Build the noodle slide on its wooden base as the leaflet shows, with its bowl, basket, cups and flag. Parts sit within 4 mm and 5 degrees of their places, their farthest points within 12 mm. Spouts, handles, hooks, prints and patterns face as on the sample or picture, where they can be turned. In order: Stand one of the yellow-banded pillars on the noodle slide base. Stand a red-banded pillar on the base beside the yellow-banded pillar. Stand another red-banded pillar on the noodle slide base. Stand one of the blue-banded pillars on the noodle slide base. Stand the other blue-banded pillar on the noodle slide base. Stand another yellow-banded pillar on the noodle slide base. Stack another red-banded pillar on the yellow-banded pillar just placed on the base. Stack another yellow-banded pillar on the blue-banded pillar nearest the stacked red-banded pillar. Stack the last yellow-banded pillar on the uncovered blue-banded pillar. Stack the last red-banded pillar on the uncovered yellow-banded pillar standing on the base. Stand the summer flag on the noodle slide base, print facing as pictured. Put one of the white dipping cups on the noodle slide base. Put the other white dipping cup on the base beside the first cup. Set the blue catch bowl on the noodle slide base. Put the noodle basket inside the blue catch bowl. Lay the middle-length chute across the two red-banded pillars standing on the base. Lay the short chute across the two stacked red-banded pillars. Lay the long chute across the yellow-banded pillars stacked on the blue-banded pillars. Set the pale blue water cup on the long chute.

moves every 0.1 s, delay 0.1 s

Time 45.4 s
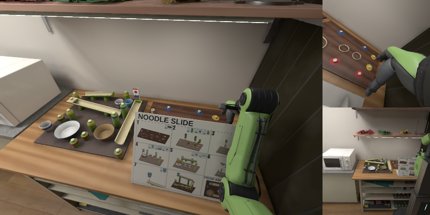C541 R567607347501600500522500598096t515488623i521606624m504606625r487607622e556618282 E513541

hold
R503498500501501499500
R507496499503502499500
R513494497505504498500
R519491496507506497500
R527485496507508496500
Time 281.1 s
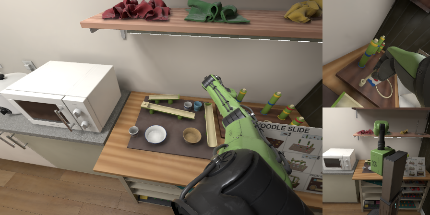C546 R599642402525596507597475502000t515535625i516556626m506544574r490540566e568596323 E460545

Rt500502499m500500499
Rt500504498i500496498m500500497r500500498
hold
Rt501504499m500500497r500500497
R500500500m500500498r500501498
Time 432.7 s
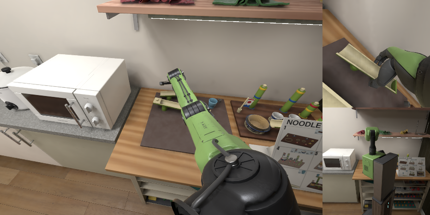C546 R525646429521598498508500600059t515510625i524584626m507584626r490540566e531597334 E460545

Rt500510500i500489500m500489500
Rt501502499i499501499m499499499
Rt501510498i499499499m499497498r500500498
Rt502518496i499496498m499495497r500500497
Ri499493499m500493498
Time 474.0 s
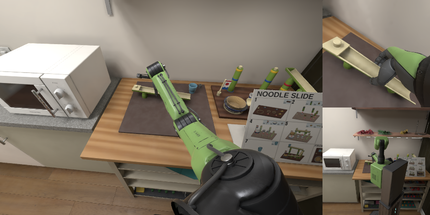C546 R493628411500600500518500598042t515517624i524574625m507574625r490542557e524607328 E460545

R500488500t502520496r500501499
R500487499
R500491500
R500497500
hold
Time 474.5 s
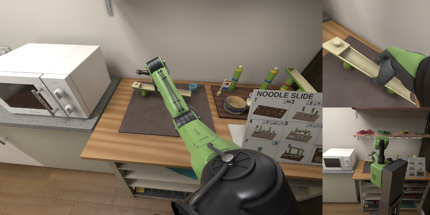C546 R493624411500600500518500598042t515517624i524574625m507574625r490542556e524605329 E460545

hold
R499492499
R499483499
R499474499
R498469498501499500500
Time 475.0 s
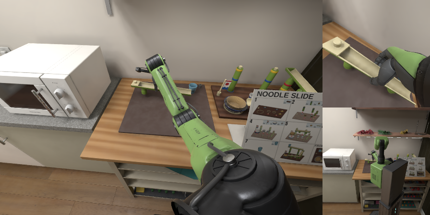C546 R493619411500600500518500598042t515517624i524574625m507574625r490543556e523604330 E460545

R496461496501498501500
R493453493501497501500
R489449489502496501500
R485449486502494502500
R482450485503493502500
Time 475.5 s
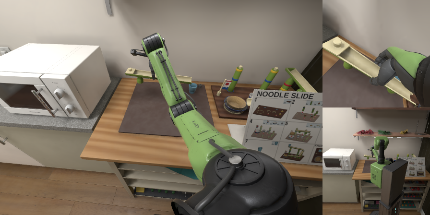C546 R488593407498600503511497599042t515517624i524574625m507574625r490543556e517594335 E460545

R479451484503491502500
R476453484504490502500
R473455484505489503500
R470457484506489503500
R468459484506488504500
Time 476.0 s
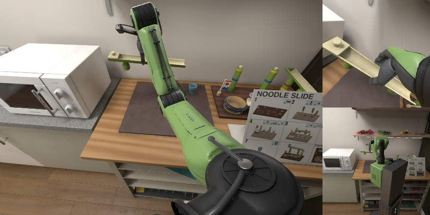C546 R474567398491599511492489599042t515517624i524574625m507574625r490543556e506583337 E460545

R465461482506488504500
R462465480505488504500
R459471477504489505500
R458476475503489505500
R458478472503489505500
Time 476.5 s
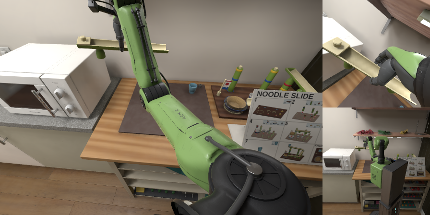C546 R453550387480597516472479594042t515517624i524574625m507574625r490542556e491574333 E460545

R459478470503490506500
R459476471501490505500
R459474474498489501500
R457475477495488497500
R456477478494488494500
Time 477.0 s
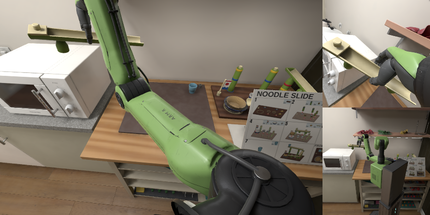C546 R433538373473596512456477587042t515517624i524574625m507574625r490542556e479567327 E460545

R459477476495490495500
R464478475497492498500
R471482478499494500500
R479487483500496501500
R489493491
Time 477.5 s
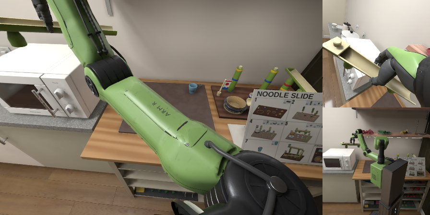C545 R414527361479598502442486580042t515517624i524574625m507574625r490543556e468547318 E460545

hold
hold
hold
B500500501
B500500507
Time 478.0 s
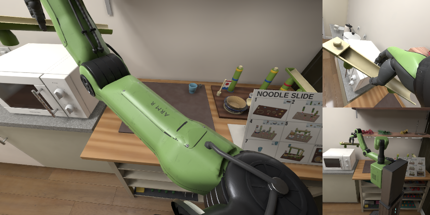C546 R412526359478598502441485580042t515517624i524574625m507574625r490542556e467546316 E460545

B499500519
R499499499 B498500533
R497499498 B497500544
B497500553
B497500561
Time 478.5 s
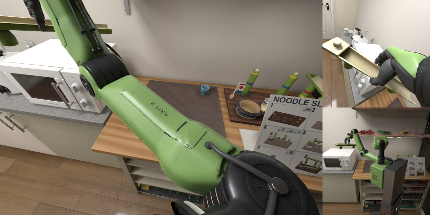C546 R412526359478597502441485580042t515517624i524574625m507574625r490543556e469546317 E460545

R500499499 B497500567
B497500572
B497500574
B497500574
B497499570
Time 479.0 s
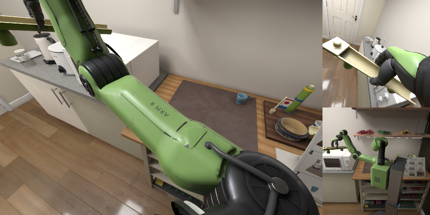C546 R412526359478598501441485580042t515517624i524574625m507574625r490543556e467545316 E460545

B498499564
B498499556
B499499547
R501500500 B499499535
B500499523
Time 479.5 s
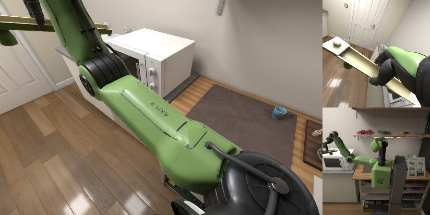C545 R412526359478598502441485580042t515517624i524574625m507574625r490542556e468545317 E460545

B500499510
R502500501 B496499504
B488499506
B479499509
B470499509
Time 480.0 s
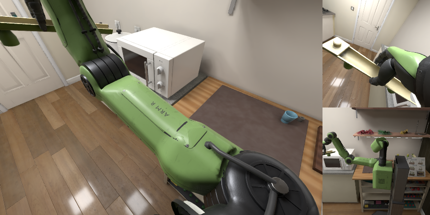C546 R412527359478598501441486580042t515517624i524574625m507574625r490543556e467546316 E460545

Rt501520496i500491499m499490498r500501500 B461500510
B453500513
B446500519
B441500523
R499498497 B437500527
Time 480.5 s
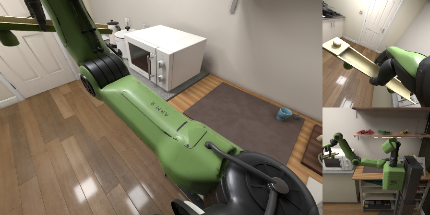C546 R412527359478598502441485580042t515518624i524574626m506574626r490543556e467546316 E460545

B435499530
B433499532
B432499531
B433499532
B436499532
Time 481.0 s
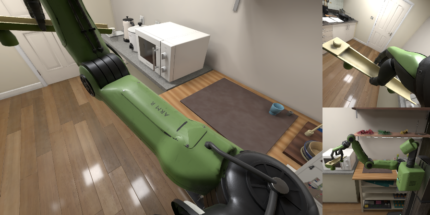C545 R412526359478597502441485580042t515518624i524574626m506574626r490543556e467545317 E460545

B440499531
B445500529
B450500526
B457500523
B465500520
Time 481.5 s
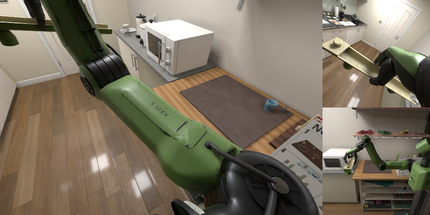C545 R412526359478597502441485580042t515517624i524574626m506574626r490543556e467546317 E460545

B474500515
R499501502 B483500510
hold
B499501499
B500501491
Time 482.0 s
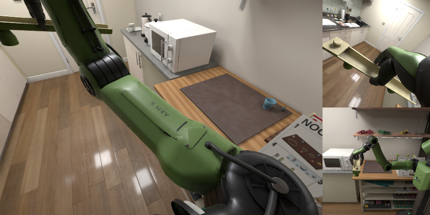C545 R412526359478597502441485580042t515517624i524574626m506574626r490543556e467545317 E460545

B500501481
B500501471
R503499499 B499501462
B499501455
B499501448
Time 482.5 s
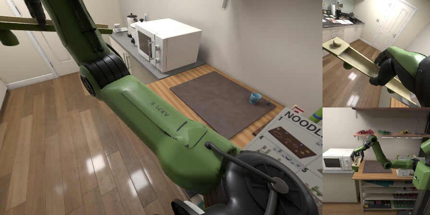C546 R413526359478598502441485580042t515517624i524574626m506574626r490543556e465546316 E460545

R500499500 B499501441
R501499500t502520496i498490498 B499501435
B499501430
B499501426
B499501423
